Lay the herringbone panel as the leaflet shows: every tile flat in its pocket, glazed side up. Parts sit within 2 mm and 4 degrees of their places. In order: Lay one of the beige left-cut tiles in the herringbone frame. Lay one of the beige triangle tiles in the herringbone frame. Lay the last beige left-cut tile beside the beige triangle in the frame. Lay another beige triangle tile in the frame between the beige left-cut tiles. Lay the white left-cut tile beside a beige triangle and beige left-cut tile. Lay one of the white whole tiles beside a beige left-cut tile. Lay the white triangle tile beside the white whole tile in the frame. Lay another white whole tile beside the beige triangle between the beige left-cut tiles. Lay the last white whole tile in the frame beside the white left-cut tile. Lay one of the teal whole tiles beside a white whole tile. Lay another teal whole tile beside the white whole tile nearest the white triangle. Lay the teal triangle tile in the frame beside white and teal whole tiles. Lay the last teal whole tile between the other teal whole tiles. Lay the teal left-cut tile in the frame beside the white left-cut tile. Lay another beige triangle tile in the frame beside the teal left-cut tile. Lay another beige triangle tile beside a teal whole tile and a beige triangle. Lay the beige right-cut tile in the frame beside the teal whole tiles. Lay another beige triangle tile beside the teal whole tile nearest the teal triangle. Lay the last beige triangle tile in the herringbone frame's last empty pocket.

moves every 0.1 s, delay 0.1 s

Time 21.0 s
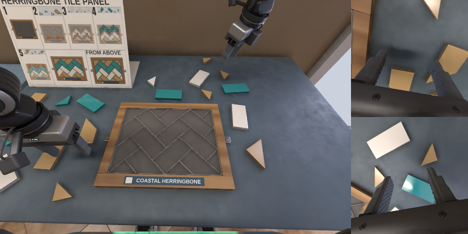C553 R551572371483597519577501564056e590504297 L435589287500600500400500495072e376527247 E500553

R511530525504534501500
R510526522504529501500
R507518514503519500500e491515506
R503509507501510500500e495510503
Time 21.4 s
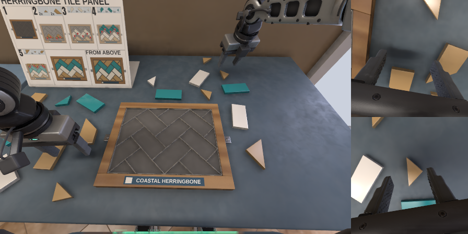C553 R556586383495595530599500515056e584514302 L435589287500600500400500495072e376527247 E500553

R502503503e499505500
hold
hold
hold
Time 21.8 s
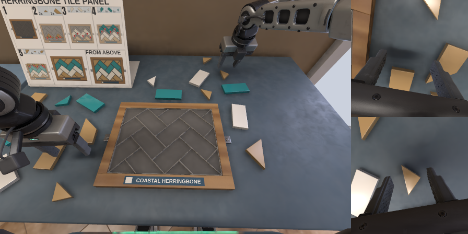C553 R557587384497595531599500510056e583515302 L435589287500600500400500495072e376527247 E500553

L500500503
L500500508
L500500517500499500500
L500500525
L500501529501499500500
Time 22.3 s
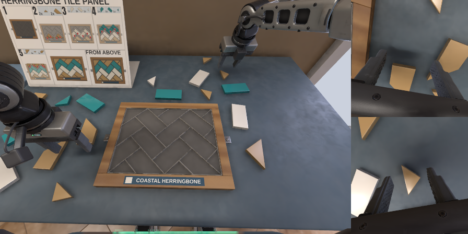C553 R557587384497595531599500510056e583515302 L435589291500600500400500494072e377527250 E500553

L500503529
L500507526
L500511521
L500514512e504502509
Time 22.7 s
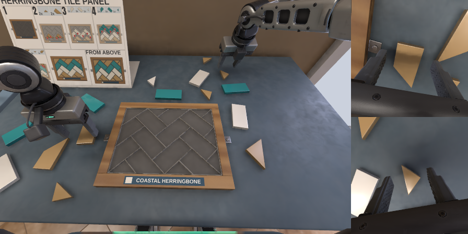C553 R557587384497595531599500510056e583515302 L435590303500600500400500493072e379529257 E500553

L500515505e502500505
L500511501
L500506500500499500460
L500501500500499500460
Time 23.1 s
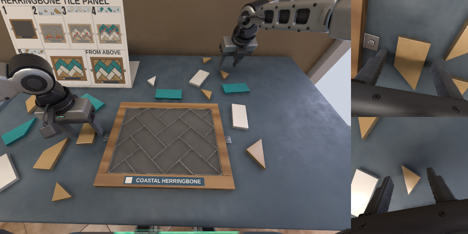C553 R557587384497595531599500510056e583515302 L435596306500600500400500493072e380529260 E500553

R500500500 L500500500500500500460
L500500500500500500490
L500499500500500500490
L500497500500500500490
L500492500
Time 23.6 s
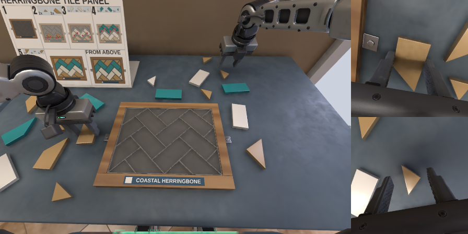C553 R557587384497595531599500510056e583515302 L435596306500600500400500493047e380529260 E500553

L502484499500503500500
L507477498500507500500
L518478495500515500500
L528484492500523500500
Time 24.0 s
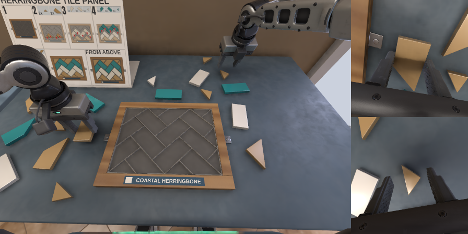C553 R557587384497595531599500510056e583515302 L437590305500600500400500497047e380528260 E500553

L537492489500531500500
L542497488500536500500
L543499488500538500500
L543500488500537500500
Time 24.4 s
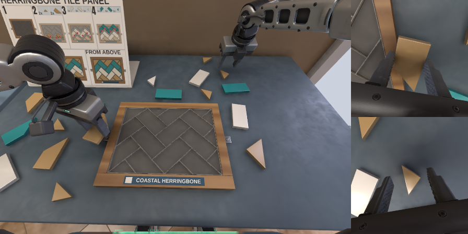C553 R557587384497595531599500510056e583515302 L451585301500600501408500539047e386528271 E500553

L544500487500537500500e529498535
L544500487500537500500
L544500487500537500500
L543500487499537499500
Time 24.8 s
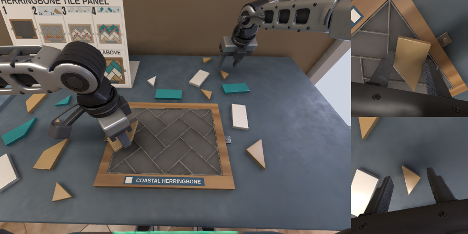C553 R557587384497595531599500510056e583515302 L470586296500600501442499582047e398528286 E500553

L543500487500538499500
L544500488500538500500
L544500488500537500500
L543499487500537500500
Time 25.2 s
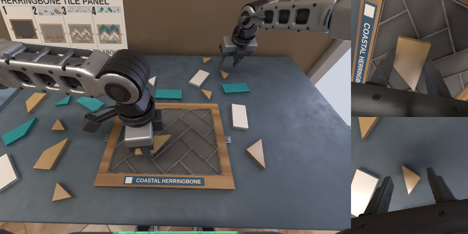C553 R557587384497595531599500510056e583515302 L491586290500600500502500600047e422529300 E500553

L543500487500537499500
L543501488500537499500
L539505489500533499500e543500506
L532508491500528500500
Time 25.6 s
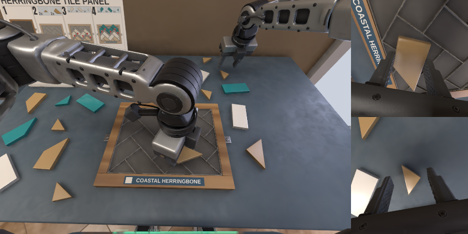C553 R557587384497595531599500510056e583515302 L507586286500600500548500588047e437530304 E500553

L521507494500519500500
L511505496500510499500
L504503499
hold
